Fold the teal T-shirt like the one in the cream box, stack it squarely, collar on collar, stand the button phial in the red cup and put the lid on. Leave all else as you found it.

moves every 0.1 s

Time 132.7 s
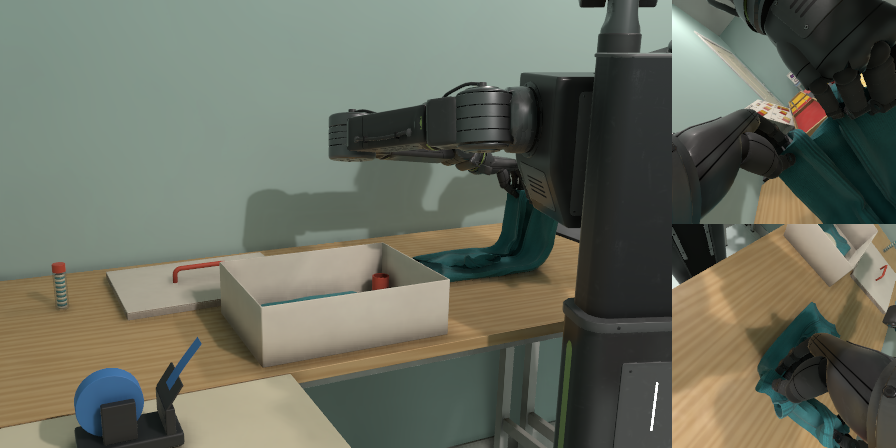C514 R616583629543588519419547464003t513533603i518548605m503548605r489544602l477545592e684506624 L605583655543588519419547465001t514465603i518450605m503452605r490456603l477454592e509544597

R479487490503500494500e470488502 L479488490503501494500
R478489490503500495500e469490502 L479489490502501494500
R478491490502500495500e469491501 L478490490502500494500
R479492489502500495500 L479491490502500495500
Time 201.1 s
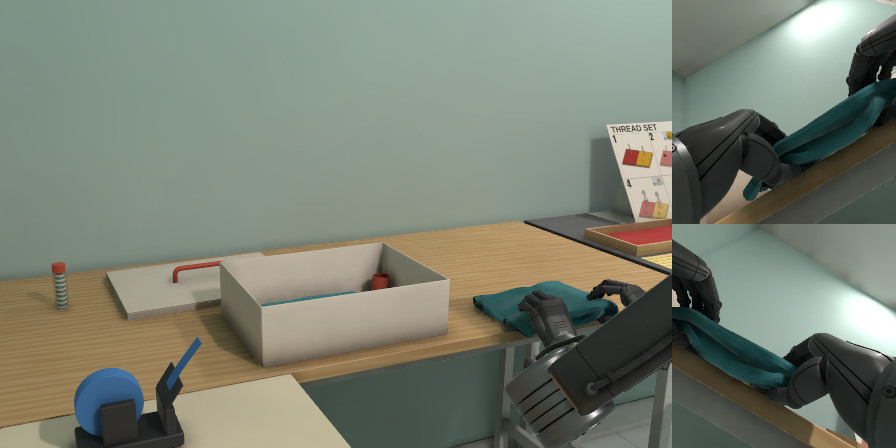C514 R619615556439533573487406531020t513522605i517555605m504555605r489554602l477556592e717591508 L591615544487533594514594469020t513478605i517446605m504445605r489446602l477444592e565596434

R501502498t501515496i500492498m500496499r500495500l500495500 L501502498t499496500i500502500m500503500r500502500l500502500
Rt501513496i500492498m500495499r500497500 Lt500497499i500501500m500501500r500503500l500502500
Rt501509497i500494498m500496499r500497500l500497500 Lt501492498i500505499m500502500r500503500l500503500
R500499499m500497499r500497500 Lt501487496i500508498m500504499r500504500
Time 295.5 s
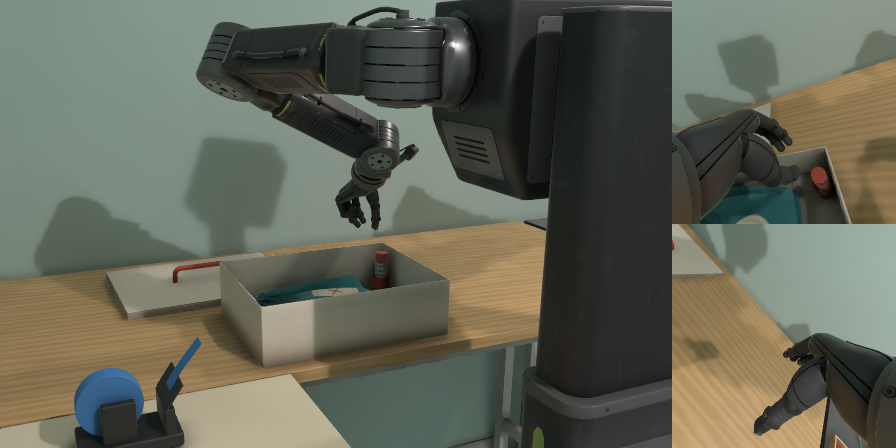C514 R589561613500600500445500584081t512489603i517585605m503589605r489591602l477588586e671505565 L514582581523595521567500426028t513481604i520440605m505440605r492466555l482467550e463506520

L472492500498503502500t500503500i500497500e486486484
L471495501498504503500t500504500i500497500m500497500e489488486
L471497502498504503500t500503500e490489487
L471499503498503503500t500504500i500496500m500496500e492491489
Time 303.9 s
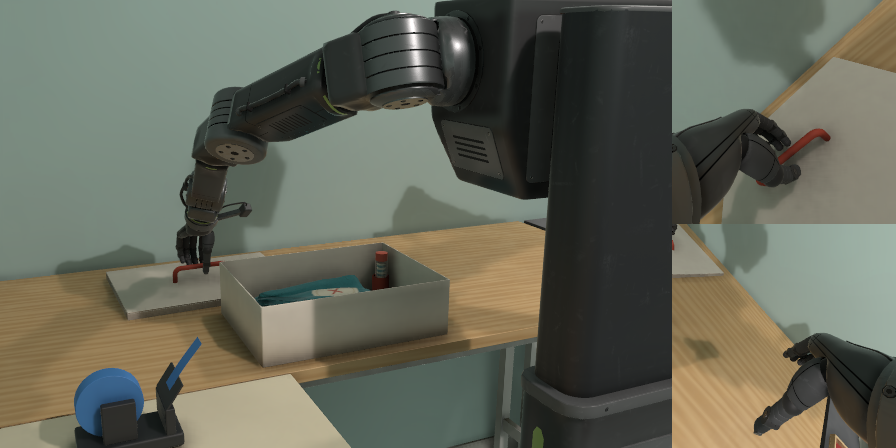C514 R589561613500600500445500584081t512489603i517585605m503589605r489591602l477588586e671505565 L433610599500600500544500410027t513480604i518441605m503438605r490441602l476438592e465529516

Lt500496500i500505500m500504500r500505500
Lt500497500i500505500m500504500r500505500l501505500
Lt500497500i500505500m500504500r500505500l501506500
Lt500497500i500505500m500504500r500505500l500505500
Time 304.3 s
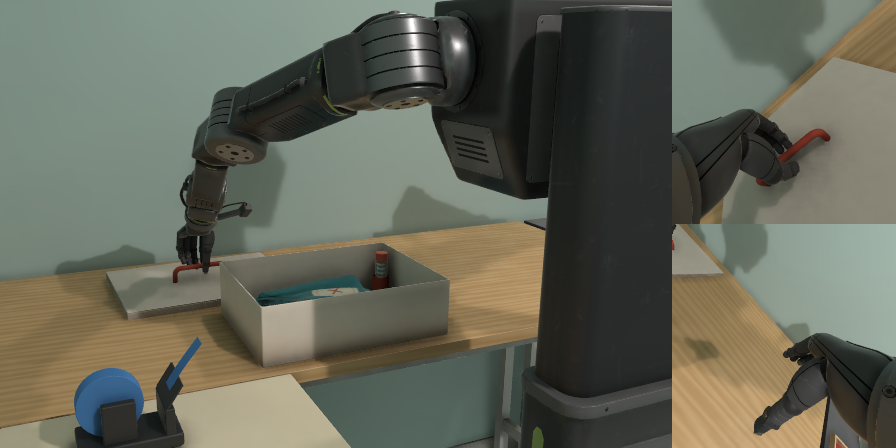C514 R589561613500600500445500584081t512489603i517585605m503589605r489591602l477588586e671505565 L433610599500600500544500410017t513476604i518448605m503444605r490448602l477446592e465529516

Lt500496500i500505500m500504500r500505500l500505500
Lt500496500i500505500m500504500r500505500l500505500
Lt500496500i500506500m500504500l500505500
Lt500496500i500506500m500504500r500500499l500506500
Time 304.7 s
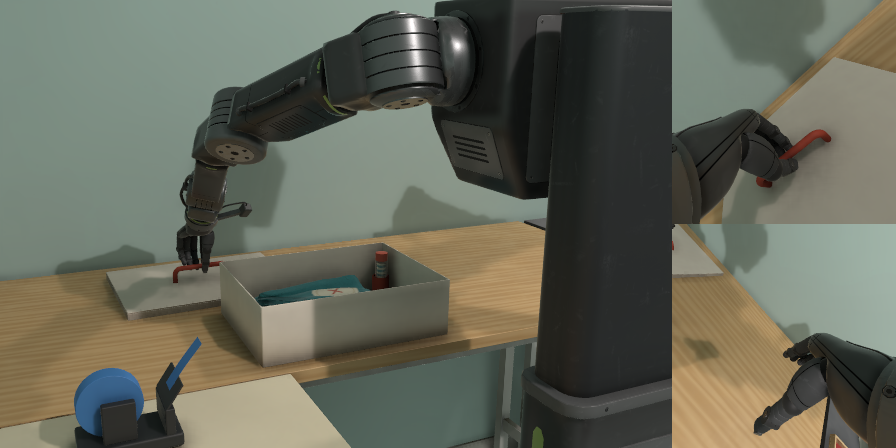C514 R589561613500600500445500584081t512489603i517585605m503589605r489591602l477588586e671505565 L433610599500600500544500410008t513472605i518453606m503449605r489452603l477452592e465529516

Lt500501500i500501499m500504500
Li500501499m500504500
Lm500505500
Li500499499m500505500
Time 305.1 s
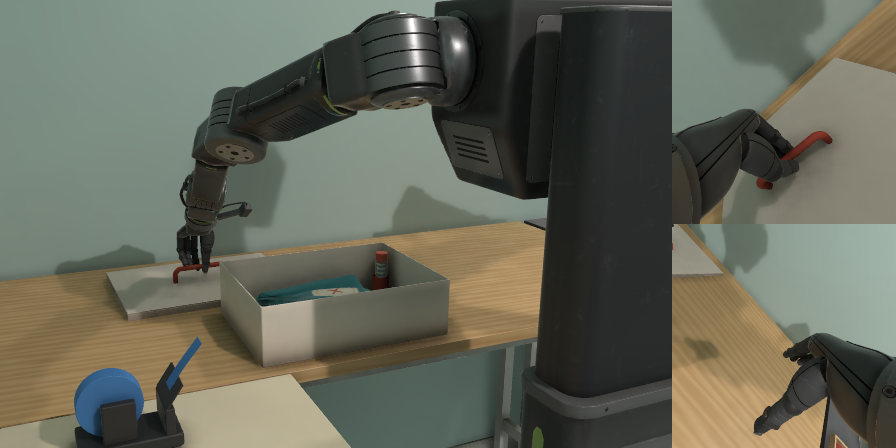C514 R589561613500600500445500584081t512489603i517585605m503589605r489591602l477588586e671505565 L433610599500600500544500410007t513474605i518456606m503454605r489452602l477456592e465529516

Lt500496499i500501499m500501500r500499500l500501500
Lt500490497i499507497l500504500
Lt501485495i499510496m500501498r500501500
Lt502482494i499510496m500502498r500501500
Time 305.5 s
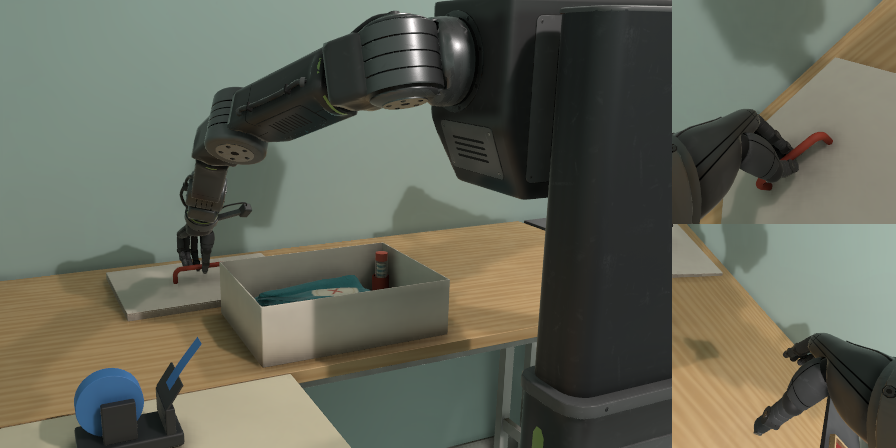C514 R589561613500600500445500584081t512489603i517585605m503589605r489591602l477588586e671505565 L433610599500600500544500410004t512474605i517458605m503456605r489451602l476459592e465529516

hold
Lr500501500
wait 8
L501498498
hold
hold
L501497498
hold
L501496498
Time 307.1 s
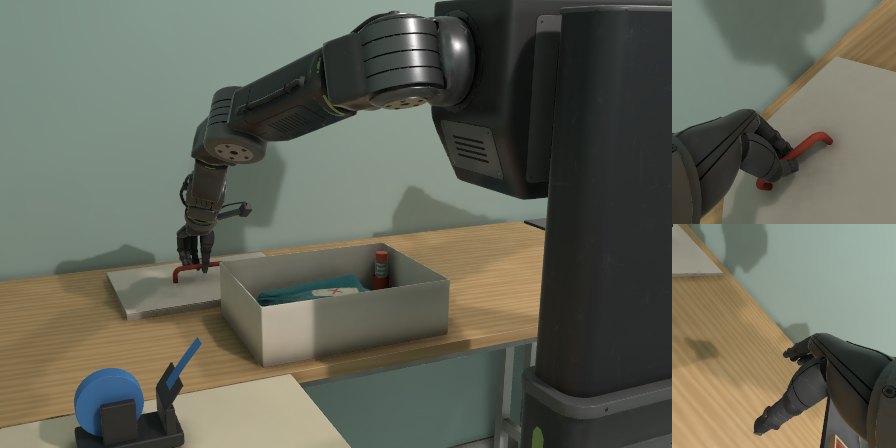C514 R589561613500600500445500584081t512489603i517585605m503589605r489591602l477588586e671505565 L433610599500600500544500410003t512474605i517459605m503456604r489453602l476460592e465529516

L501496498
L501495498
L501495498
L501494498
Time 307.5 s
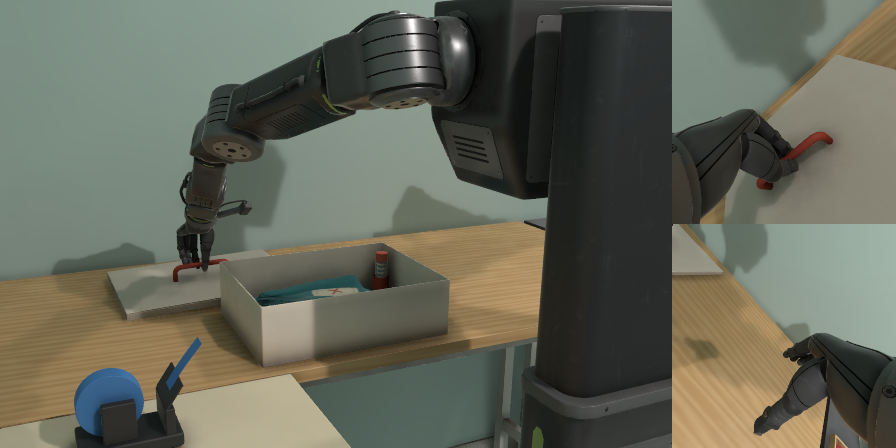C514 R589561613500600500445500584081t512489603i517585605m503589605r489591602l477588586e671505565 L433609599500600500544500410003t512474605i517459605m503456604r489453602l476460592e464528516

L501493498i500508497r500501500l500501499
L501491498
L501491498
L501491498
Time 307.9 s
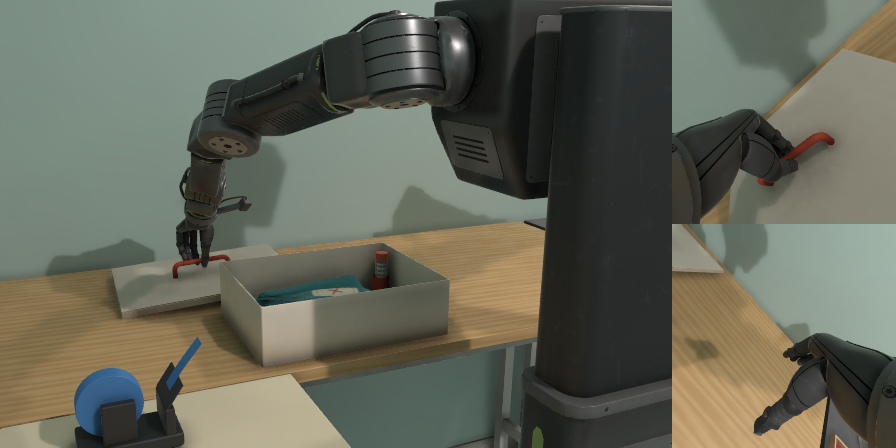C514 R589561613500600500445500584081t512489603i517585605m503589605r489591602l477588586e671505565 L433607599500600500544500410003t512473604i519459605m503455604r489453602l477461591e463526515

L501492498
L501493498
hold
hold
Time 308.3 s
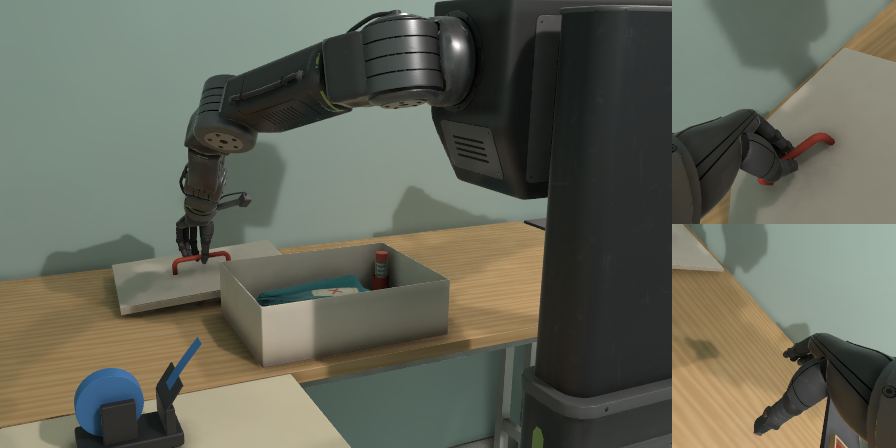C514 R589561613500600500445500584081t512489603i517585605m503589605r489591602l477588586e671505565 L433605599500600500544500410003t512473604i519459605m503455604r489453602l477461591e462525515

hold
Lt503483495m500503499r501502499
hold
L501497499
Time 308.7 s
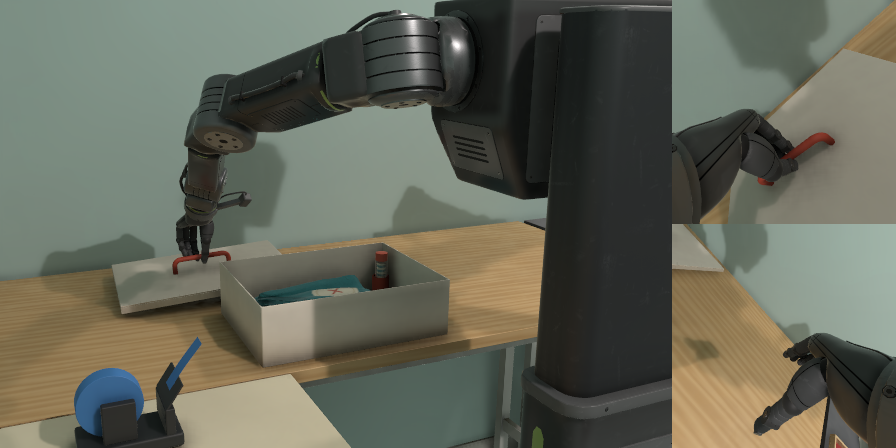C514 R589561613500600500445500584081t512489603i517585605m503589605r489591602l477588586e671505565 L433605599500600500544500410003t513473605i519458605m503455604r490453602l477461591e462524515

L501493499500500501500
L501490499
L501488499499500502500e499488502
L501487498
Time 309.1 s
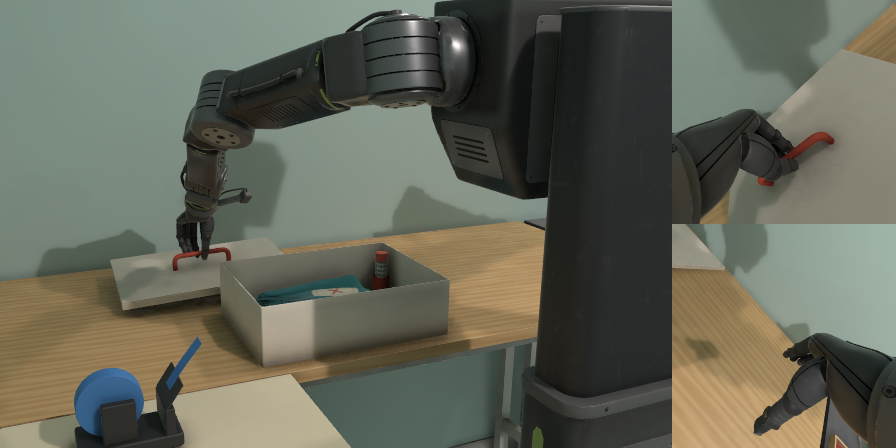C514 R589561613500600500445500584081t512489603i517585605m503589605r489591602l477588586e671505565 L433603599499600500544501410003t513473605i519458605m503455604r490453602l477461591e461522514

L501485499499500502500
L502484499499499502500
L502484499
L502483499499499502500m501504498r500501500
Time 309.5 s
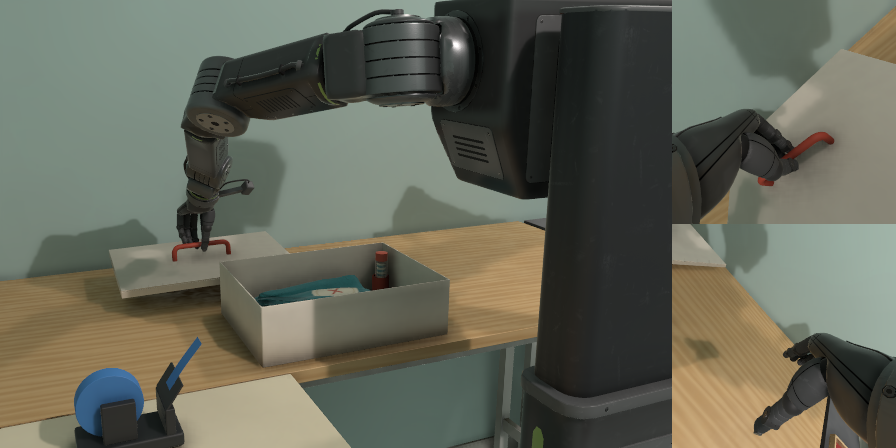C514 R589561613500600500445500584081t512489603i517585605m503589605r489591602l477588586e671505565 L433598599496600499544501410003t513473605i519458605m503455604r490453602l477461591e460518514

L502483499499500502500
L502482499499500502500
L502482499499500502500
L503480499
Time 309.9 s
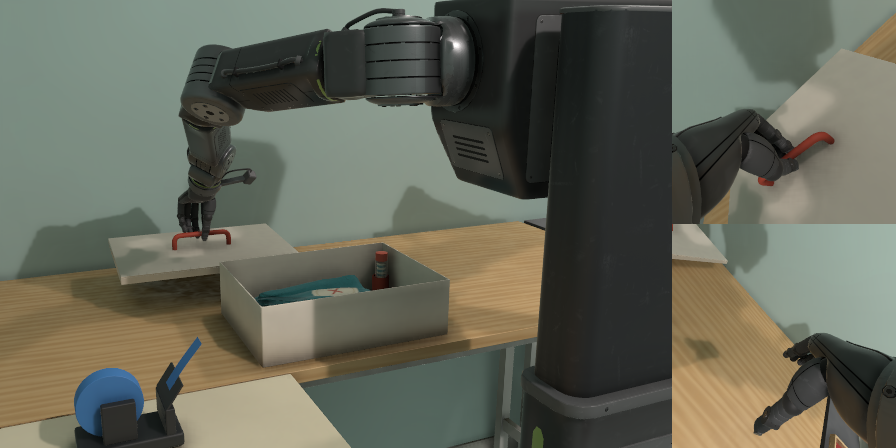C514 R589561613500600500445500584081t512489603i517585605m503589605r489591602l477588586e671505565 L433592599494600498544501410003t513473605i519458605m504456604r490453602l477461591e458514513

L504479499
L506477500
L509477501
L510478502
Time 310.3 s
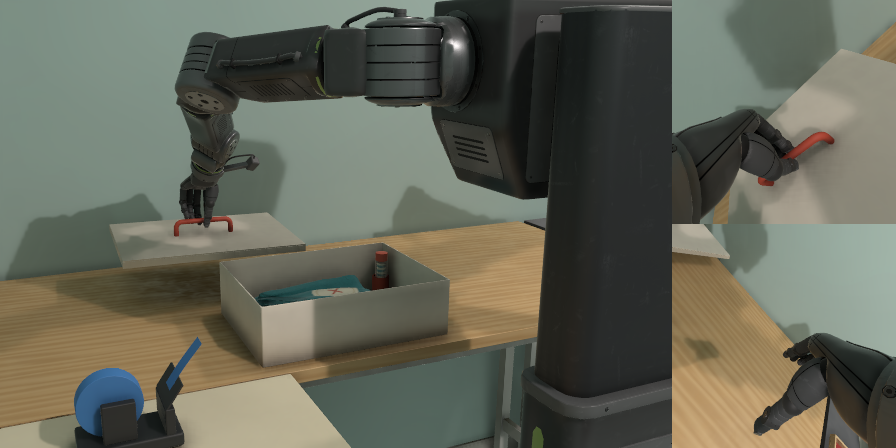C514 R589561613500600500445500584081t512489603i517585605m503589605r489591602l477588586e671505565 L435585600493600497545501410003t513473605i519458605m504456604r490453602l477461591e457509512

Re499500502 L511481502e501488502
L512485502500501500500e501490503
L513489502e502491504
L516492503t504483494r500502499
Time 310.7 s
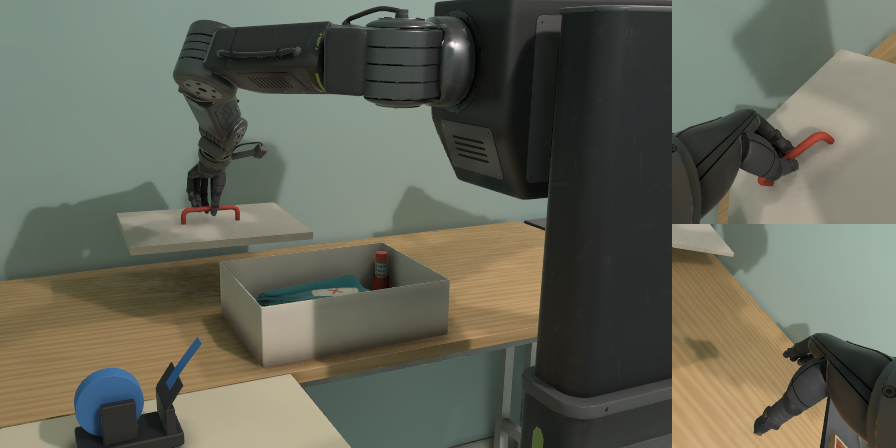C514 R589561613500600500445500584081t512489603i517585605m503589605r489591602l477588586e671505565 L438580601493600497544501410003t513473605i519458605m504456604r490453602l477461591e457505512

L518494504499501500500
L521495506
L523496507500501499500
L524496507
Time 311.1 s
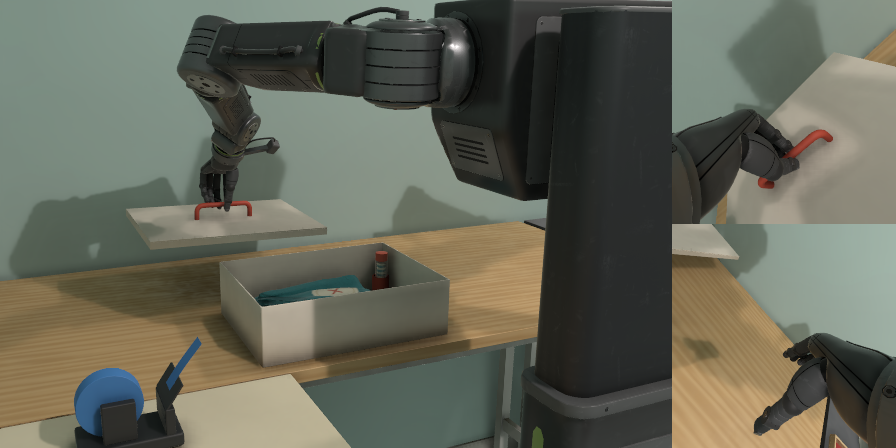C514 R589561613500600500445500584081t512489603i517585605m503589605r489591602l477588586e671505565 L445579603493600497543500410003t514472605i519458606m504456604r490454601l477461591e458504514

L525497507500501500500
L525498507500502500500
L525498507
L524499506t501484494i497510496
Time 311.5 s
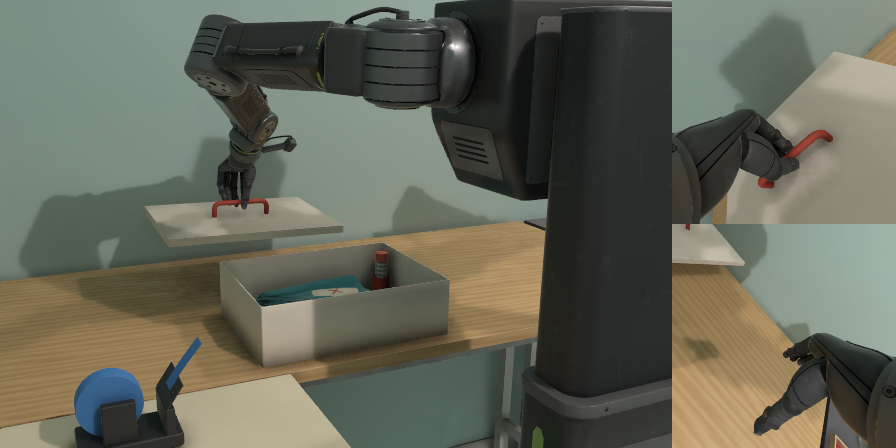C514 R589561613500600500445500584081t512489603i517585605m503589605r489591602l477588586e671505565 L453578606494600497542500409003t514472605i519458606m504456604r490454601l477461591e460504517

L523498506500501500500e509498510
L522499506e510497510
L522499506500501500500i499509497r499500500
L522499506
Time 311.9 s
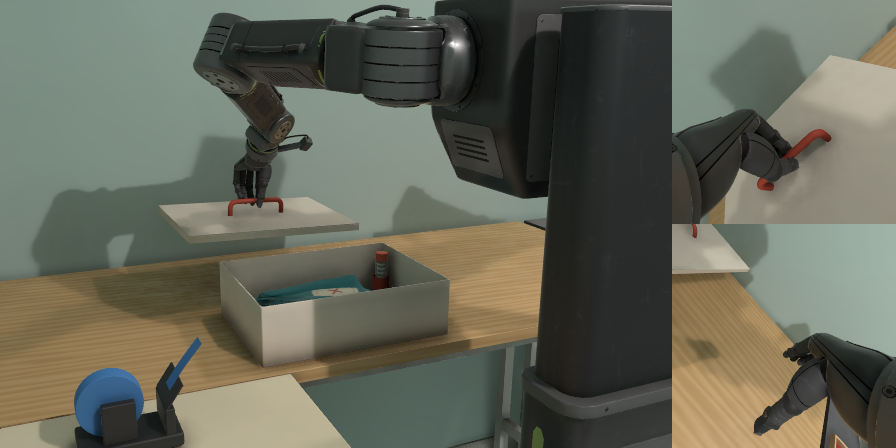C514 R589561613500600500445500584081t512489603i517585605m503589605r489591602l477588586e671505565 L461578609494600497541500409003t514472604i517457606m504456604r490455601l477461591e463503520

L522498506501501500500
L522499506501502500500
L521499505
L520499505
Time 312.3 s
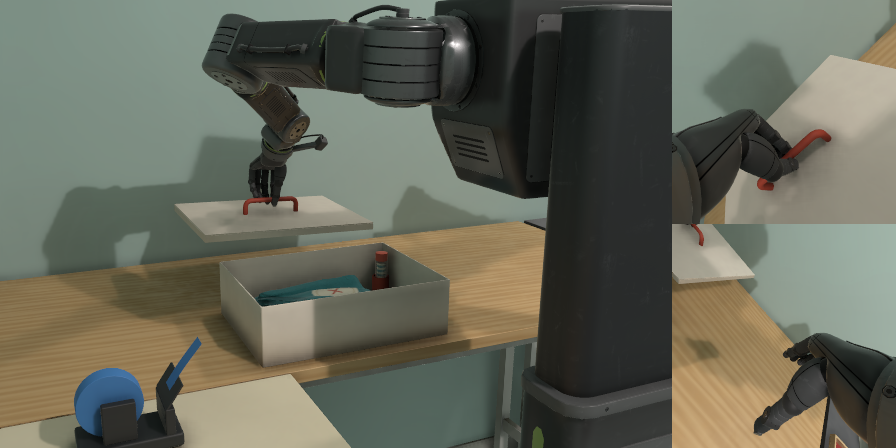C514 R589561613500600500445500584081t512489603i517585605m503589605r489591602l477588586e671505565 L468578612494600498539500408003t513472604i517457606m504456604r489455601l477461591e466503523

L520499505500501500500
L519499505
L519499505500501500500
L518498505500501500500e512499510
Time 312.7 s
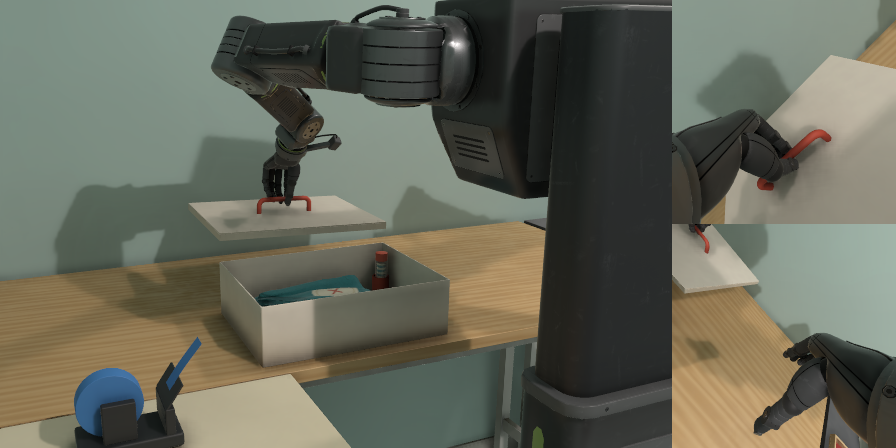C514 R589561613500600500445500584081t512489603i517585605m503589605r489591602l477588586e671505565 L475578614493600498538500408003t513472604i517457606m504456604r489455601l477461591e468504526

L518498505
L517498504500501500500
L517499504
L516499504500501500500t501484495m500504498r501500500
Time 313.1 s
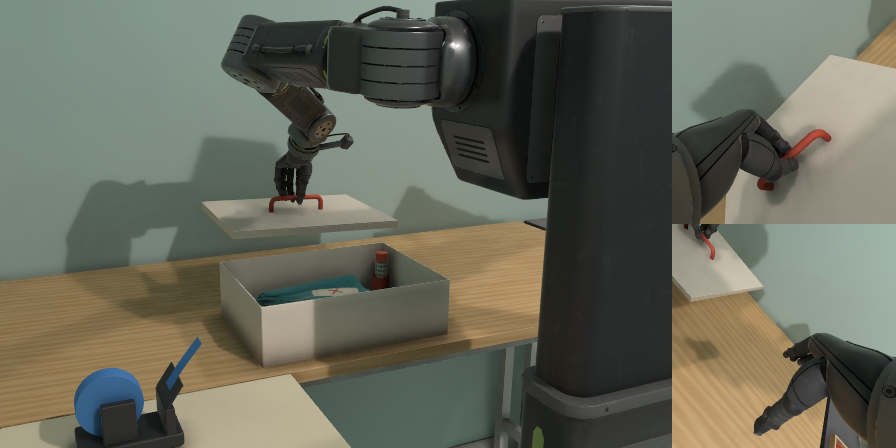C514 R589561613500600500445500584081t512489603i517585605m503589605r489591602l477588586e671505565 L481578616493600497537500407003t513472604i516457606m504456604r489455601l477461591e472503529

L515499504
L514499503
L513499503500501500500
L513498503
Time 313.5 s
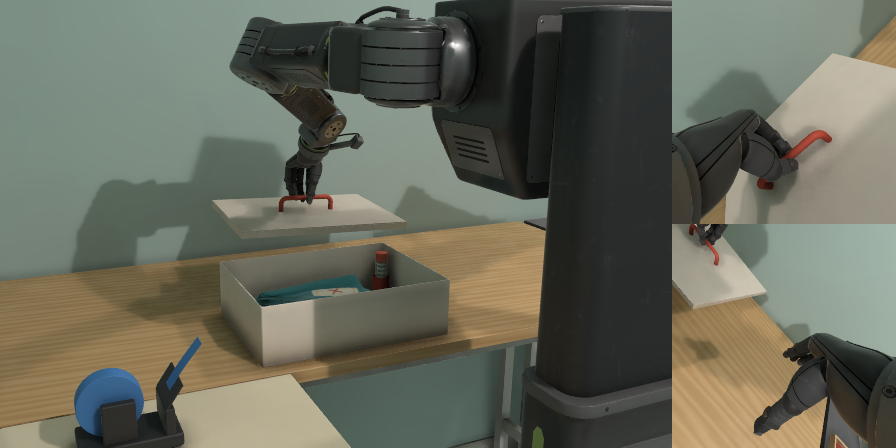C514 R589561613500600500445500584081t512489603i517585605m503589605r489591602l477588586e671505565 L486578618493600497537500407003t513473605i516458605m504456604r490454601l477461591e475504531

L512498503
L511498502
L510499502
L508499501
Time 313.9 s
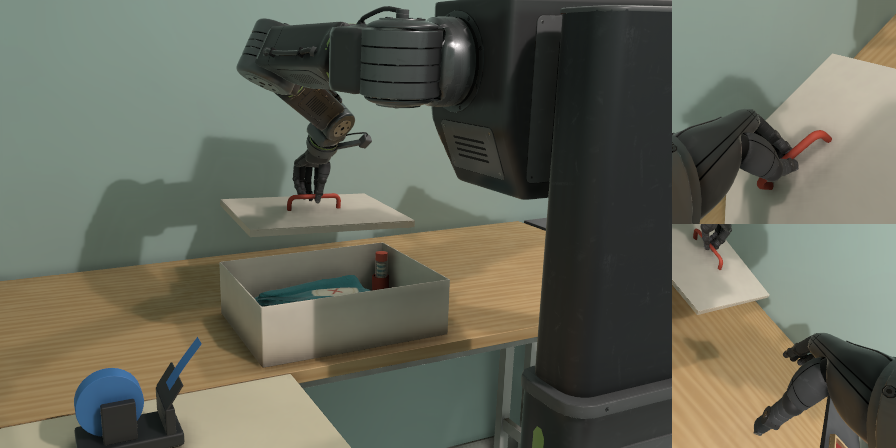C514 R589561613500600500445500584081t512489603i517585605m503589605r489591602l477588586e671505565 L490578619493600497536500407003t513473605i516458605m504456604r490454601l477461591e477504533

hold
hold
hold
hold
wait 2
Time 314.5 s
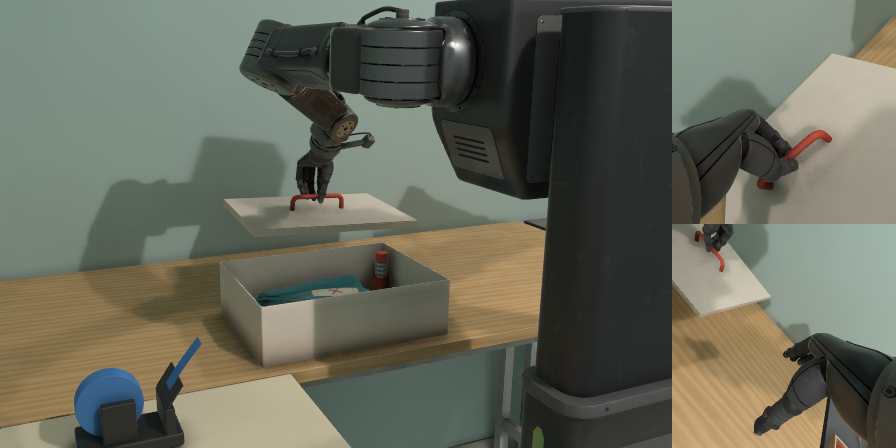C514 R589561613500600500445500584081t512489603i517585605m503589605r489591602l477588586e671505565 L491578620493600497536500407003t513473605i516458605m504456604r490454601l477461591e478505533

L498500498
hold
hold
hold
hold
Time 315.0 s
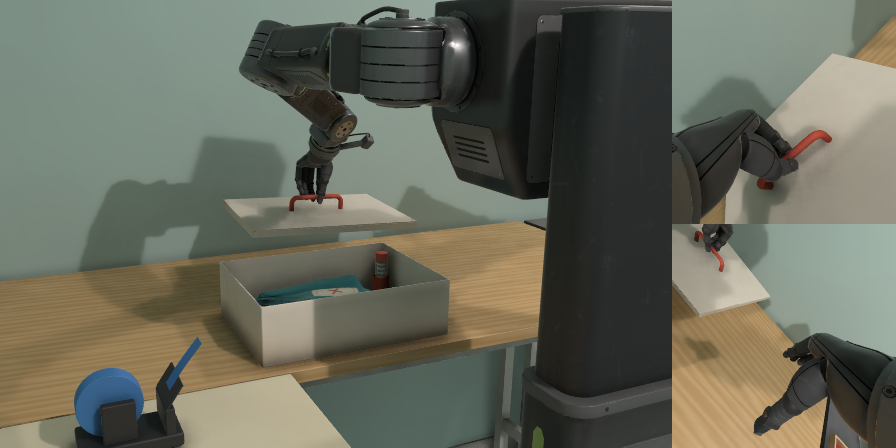C514 R589561613500600500445500584081t512489603i517585605m503589605r489591602l477588586e671505565 L491578620493600497536500407003t513473605i516458605m504456604r490454601l477461591e478505533

Lt500484494i501508497m500504497 B499500500
B493500502
B482500506
Li499506498 B469501510
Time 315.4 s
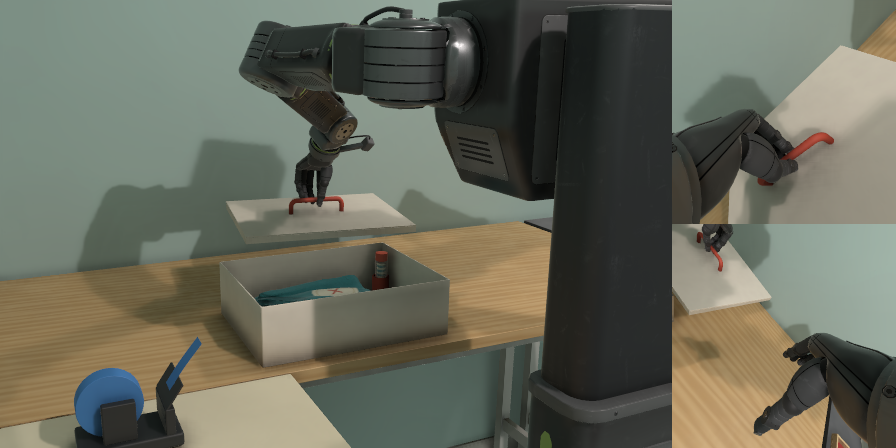C514 R589561610500600499444500583081t512489603i517585605m503589605r489591602l477588586e672505562 L491579615493600497537499407003t512473605i519459605m503456603r490454602l477460591e478505529

L501495494501501500500 B458501514
B448501517
B441501519
B438501520
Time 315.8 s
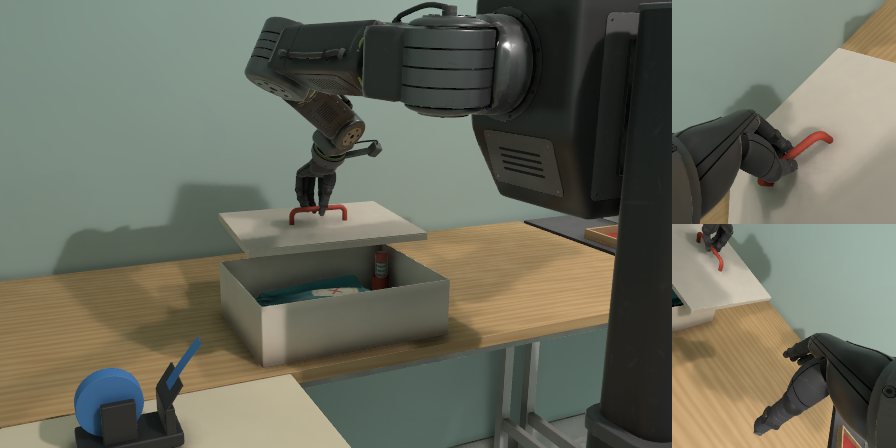C514 R591560587500600500440500580081t512489603i517585605m503589605r489591602l477588586e676505547 L493578587493600497541500409003t512473604i519458605m503456604r490454602l477461591e484504504

Lt502484495l501500500 B437501520
B439501519
B444501518
B452501516
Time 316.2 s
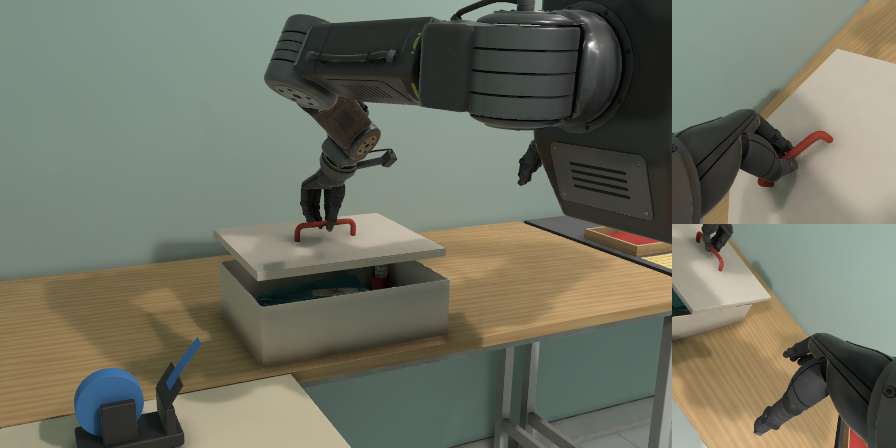C514 R595560564500600500436500577081t512489603i517585605m503589605r489591602l477588586e682505529 L497578559494600497546500411003t513472604i519458606m503456604r490454602l477461591e493505474

B462500513
B474500509
B486500504
hold
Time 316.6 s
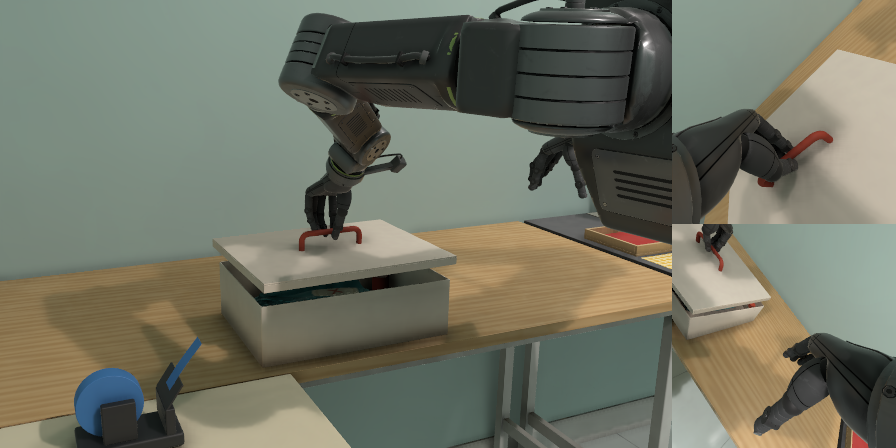C514 R597560556500600500434500575081t512489603i517585605m503589605r489591602l477588586e685505521 L499578548494600497548500413003t513472604i519458606m503456604r490454602l477461591e498505461

Ll499499500
hold
hold
hold
